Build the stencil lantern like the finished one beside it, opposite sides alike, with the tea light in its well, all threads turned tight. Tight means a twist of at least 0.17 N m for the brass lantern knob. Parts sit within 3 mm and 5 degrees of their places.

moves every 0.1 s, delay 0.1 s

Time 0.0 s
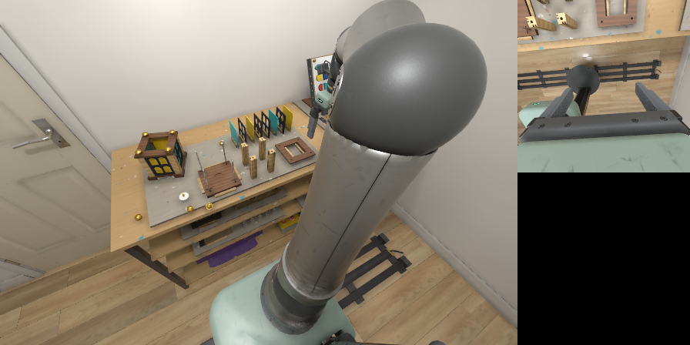C550 R553594372500600500590500544110e529520286

hold
R496501499
R489503499
R475505497
R461508495500500500460
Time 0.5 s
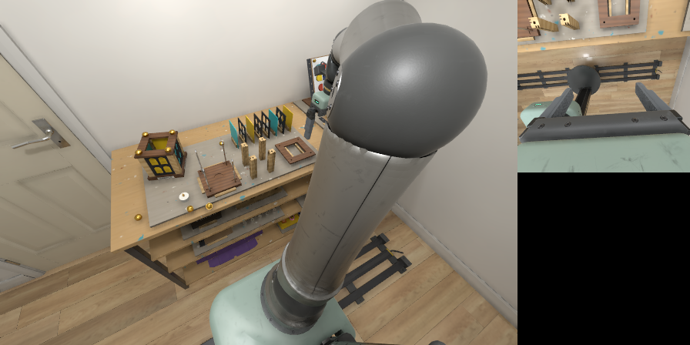C550 R550595372500600500590500544110e528520286

R448510493500500500460
R440512492500500500475
R436513491
R435514491
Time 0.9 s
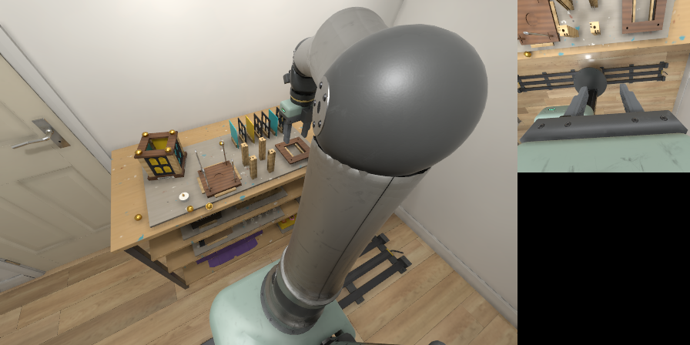C550 R526600369500600500590500544055e524519281

R435514492
R435513492
R435513492
R435514492
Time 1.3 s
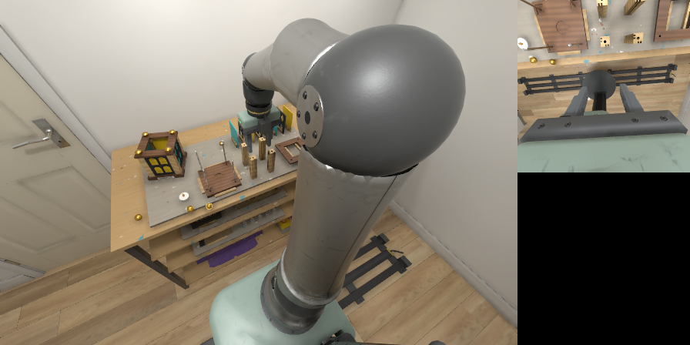C550 R494607364501600500590499544055e520519283

R436514492
R436513492
R436513492
R435514492
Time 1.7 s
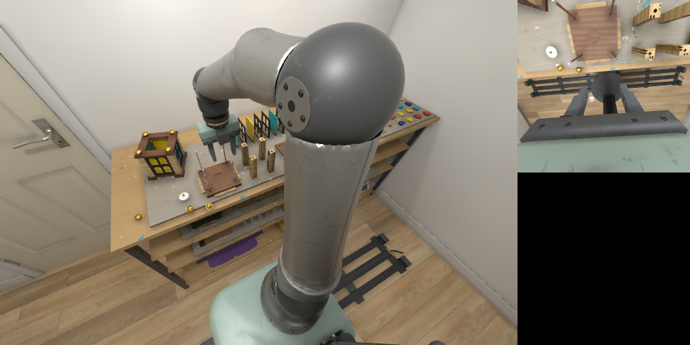C550 R465613361501600500590499544055e516522293

R436518491e482512535
R438523492
R444532493
R450541494
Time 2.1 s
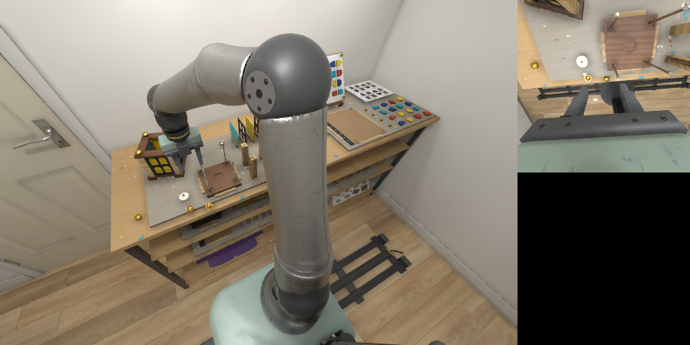C550 R441621357501600500590500544055e509526305

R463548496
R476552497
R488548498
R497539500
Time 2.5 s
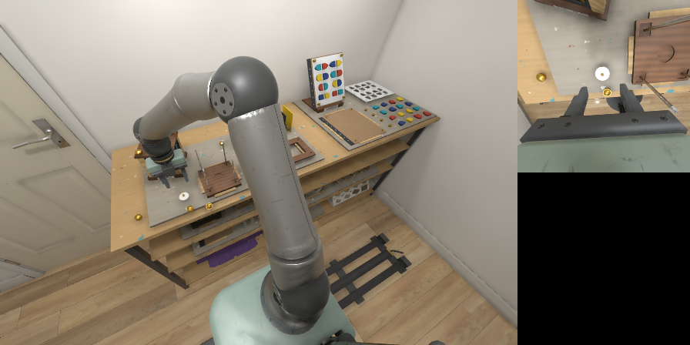C550 R426642355501600500590500544055e496536318

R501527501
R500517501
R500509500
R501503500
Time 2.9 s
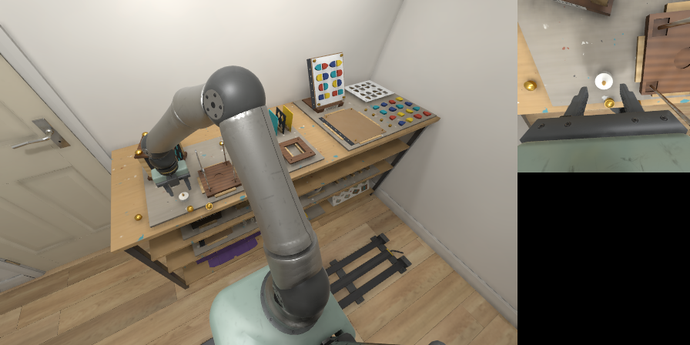C550 R426653355500600500590500544055e491540322

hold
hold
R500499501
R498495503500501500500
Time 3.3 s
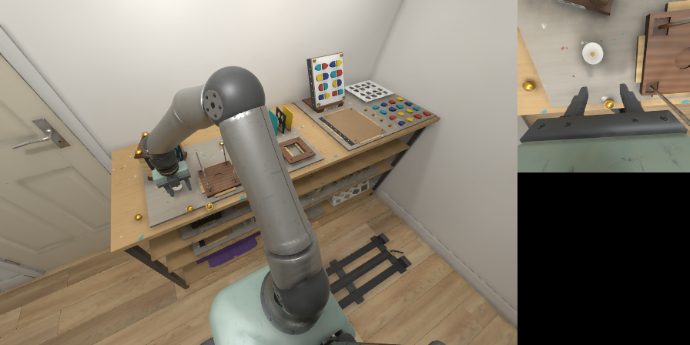C550 R426653355500600500590500544055e491541323

R494491507500504500500
R486491516500509500500
R479493524500512500500e489515512
R480500523500510500500
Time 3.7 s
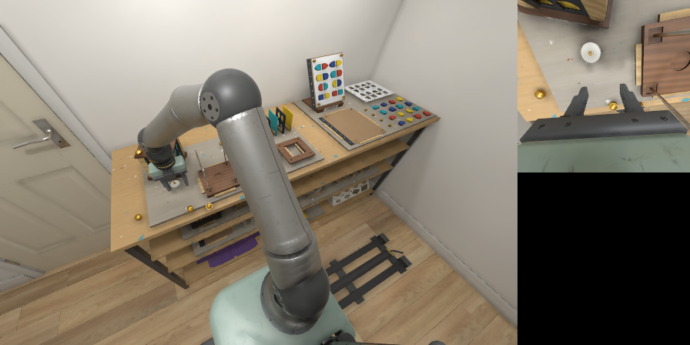C550 R422650361500600500593500535055e490542323

R485506518500506500500
R492509510
R497509504
R500505500
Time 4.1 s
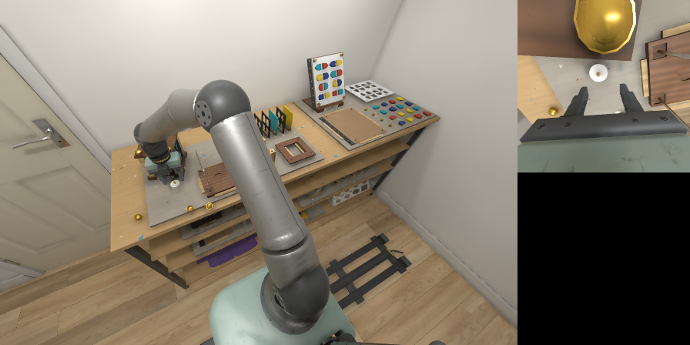C550 R417652367500600500596500528055e485548328

hold
hold
hold
R498494503508494503500
R496489507516489506500
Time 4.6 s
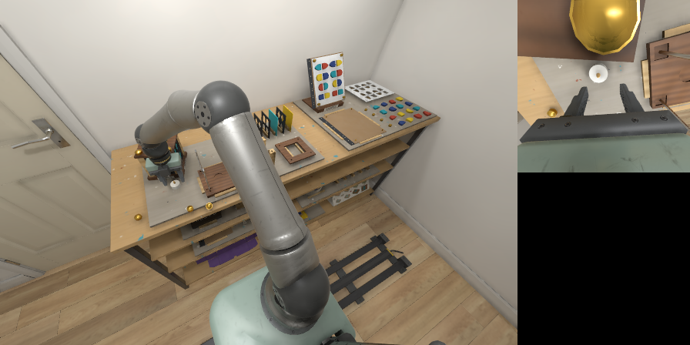C550 R416653367500600501596500529055e485547327

R493491509516489506500
R491498511513491506500
R493505507508494504500
R498508501503498501500
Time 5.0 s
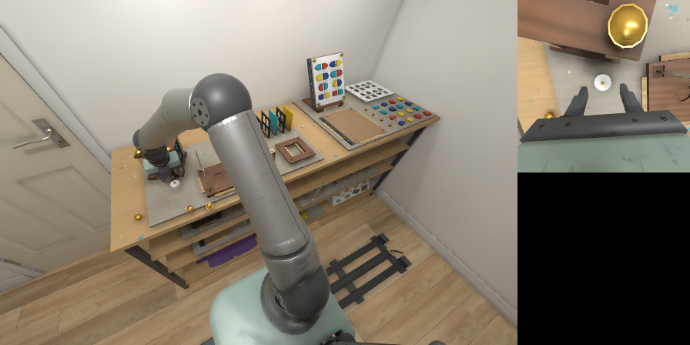C550 R413650371489597522590501544055e485543322

R500507500
hold
hold
hold
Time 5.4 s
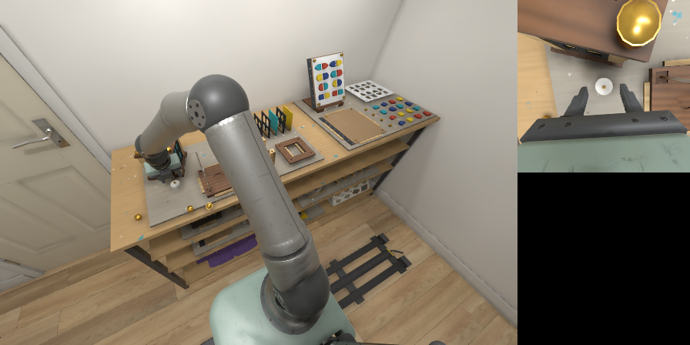C550 R413652371488597523590500544055e484543322

R500510500
R499519500
R499522500
R500519500
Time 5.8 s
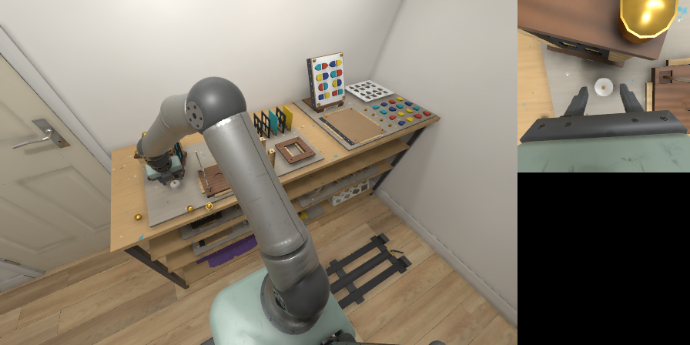C550 R413658371488597523590500544055e482546323

R500514500
R500508500
hold
hold
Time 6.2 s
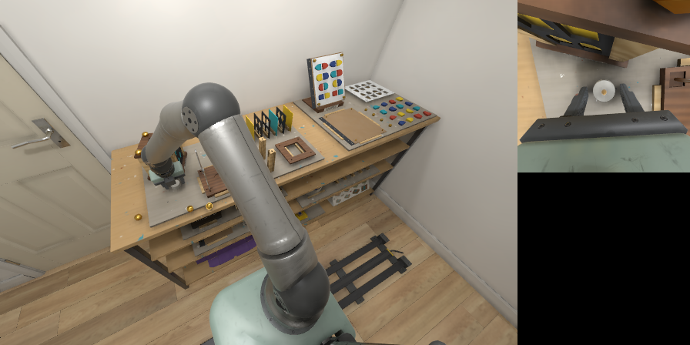C550 R413663371489597523590500544055e480548324

R500500501500500500478
hold
R500500500
hold
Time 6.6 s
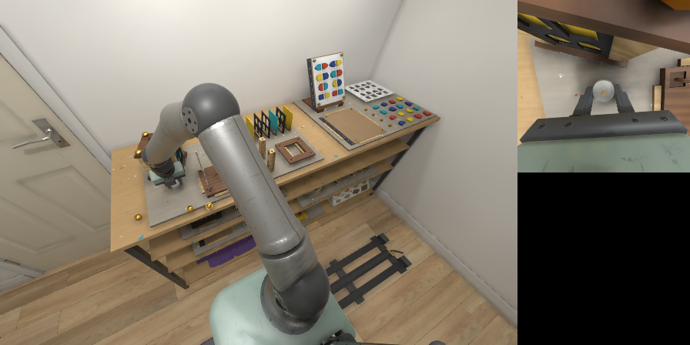C550 R413663371489597523590500544036e480548324

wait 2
R500494500
R502487500
R510477502500498500500
R519469504500496500500
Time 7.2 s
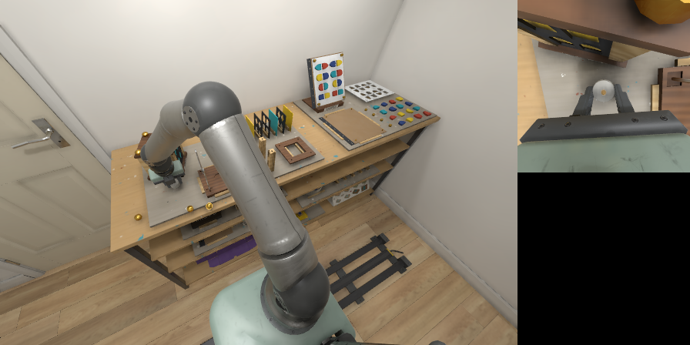C550 R414659371488597523589500545036e484545323

R531464507500493500500
R540462509499491500500
R546464510499489500500e547478492
R548467510500488500500e546481490
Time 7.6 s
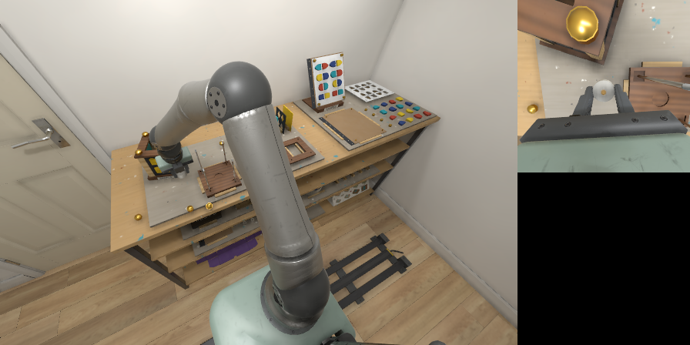C550 R426645374486597522585500553036e496537320

R550474510500488500500
R549483510500489499500
R541501509500491499500
R532519507500494500500
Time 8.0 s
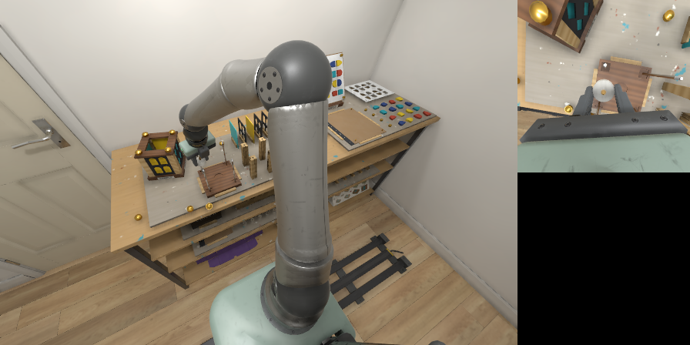C550 R447634379483597519574500567036e514530315

R520533504499496500500
R510539502
R503536501500499500500
R501529500
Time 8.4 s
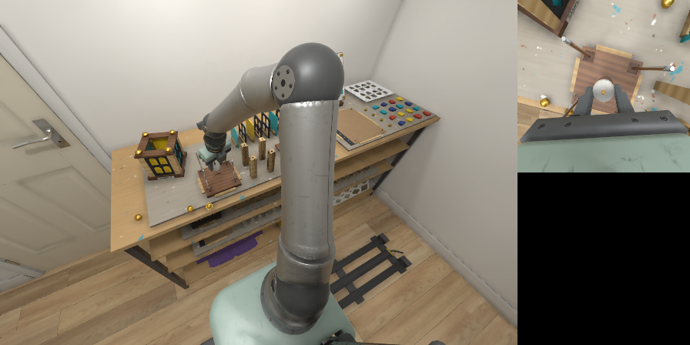C550 R457646381481597517569500572036e518533320

R501519500
R500511500
R500505499
hold
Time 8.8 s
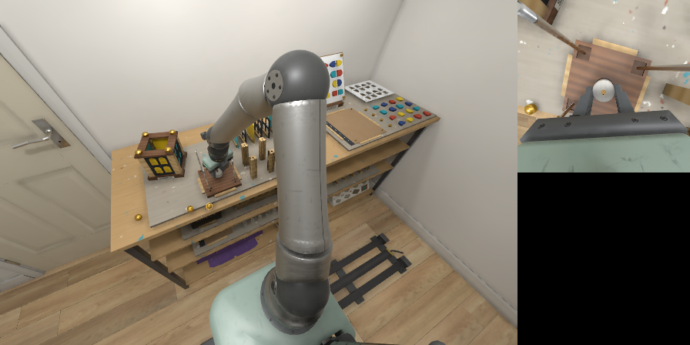C550 R457656381481597517569500572036e516536325

hold
hold
R500504501
R500508501
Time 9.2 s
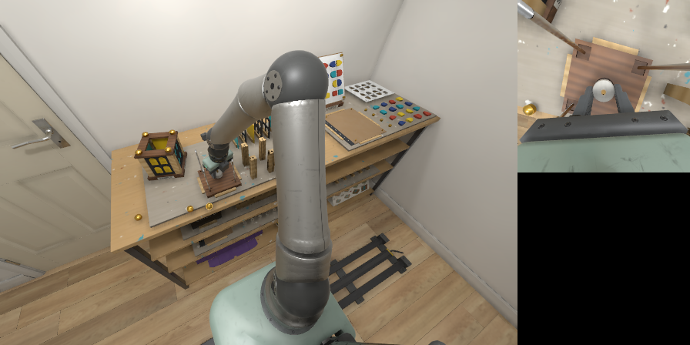C550 R458657381481597518569500572036e515537326

R500509500
R500508499
R500506500
hold
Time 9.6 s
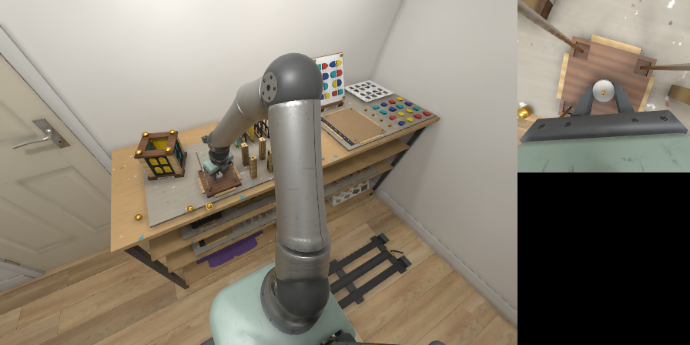C550 R458660381481597518569500572036e514538327

R500501500
hold
hold
R500500500500500499512
hold
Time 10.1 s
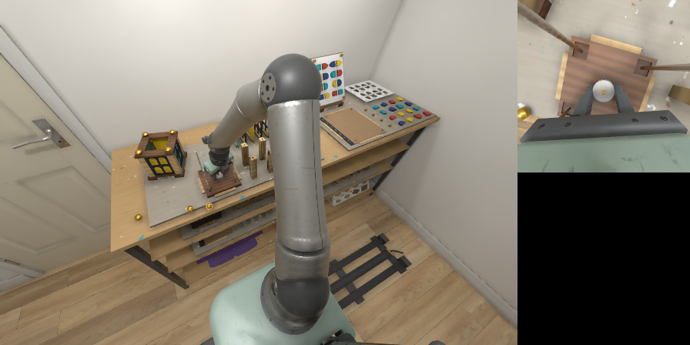C550 R458660381481597518569500572037e514538328

hold
hold
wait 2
R500494500
R500485500
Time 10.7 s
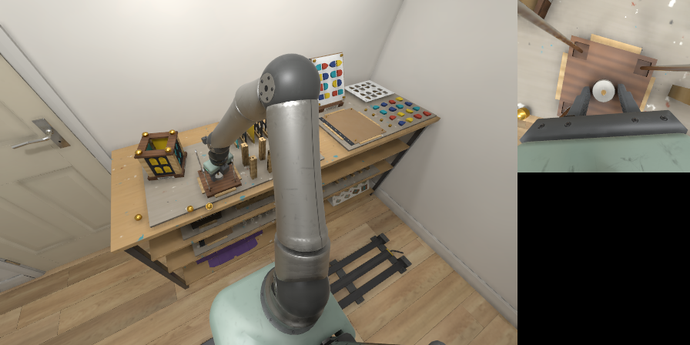C550 R458660381482597518569500572048e513538327

R502471501500502500500
R507460505498504498500
R517454513495509495500e514490486
R528454522492513494494e512495492
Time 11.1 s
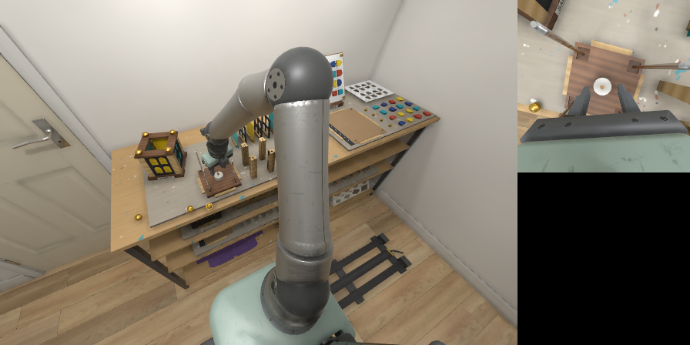C550 R460646382485597517572499569048e518533320

R537460528490515493500e509500501
R541467531490516493500e508506510
R539478531492514495500
R534487528494509496500
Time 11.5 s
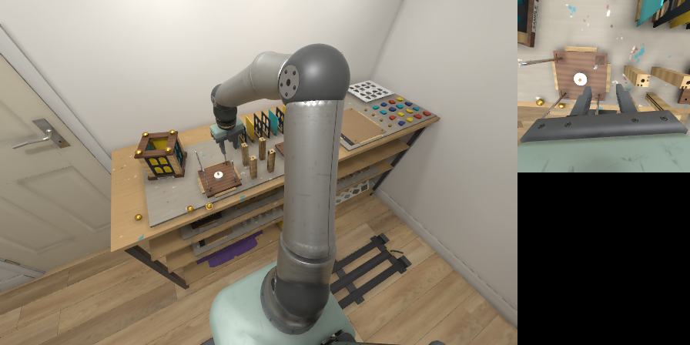C550 R476629395497600505586500550042e522534323

R524501520496505498500
R516512513
R508514506500501499500
R502511502
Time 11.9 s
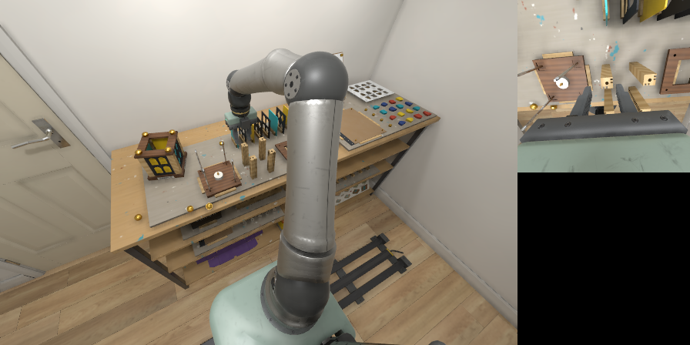C550 R486630403500600500590500544042e524538328

R499506500
hold
hold
hold
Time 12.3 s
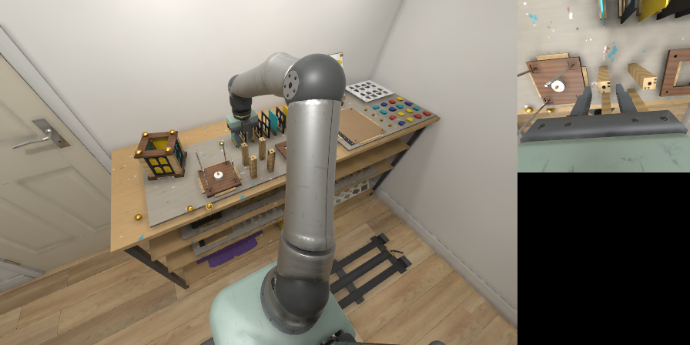C550 R486632403500600500590500544042e524538329

R500513501
R500526501
R500531500
R500528499
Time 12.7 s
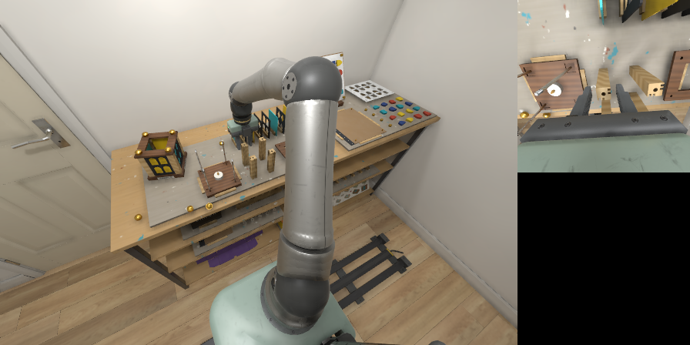C550 R486640403500600500590500544042e524540331

R499520500
R500512500
hold
R500501500
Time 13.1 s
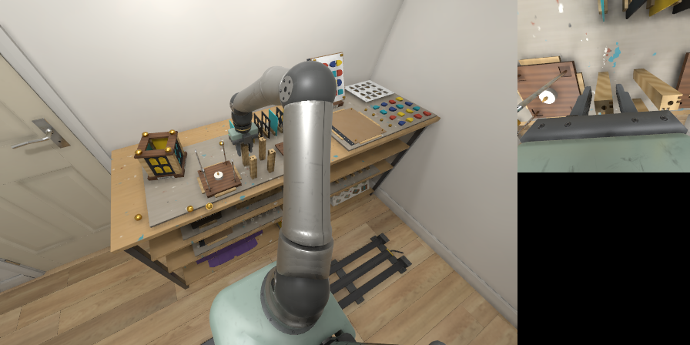C550 R486647403500600500590500544042e523543334

hold
R500500500500500500460
R500500500500500500460
R500500500500500500460
R500500500500500500490
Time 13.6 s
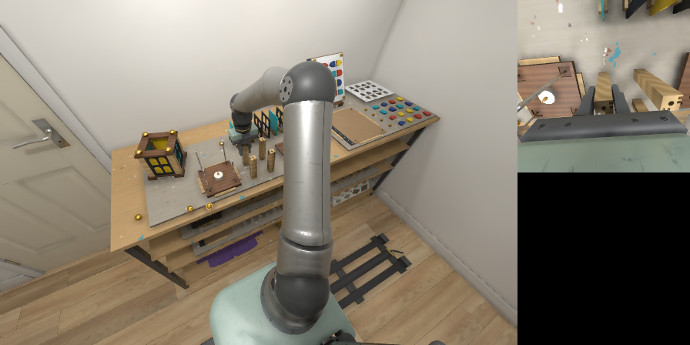C550 R486647403500600500590500544023e523543334

R500500500500500500490
R500500500500500500490
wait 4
R500493500
R500484500
R500470500
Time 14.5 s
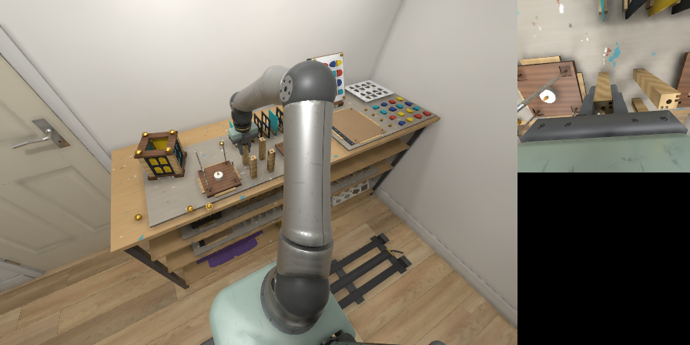C550 R486645403500600500590500544023e523543334

R499458499
R493447498e502487483
R486442495
R477444492
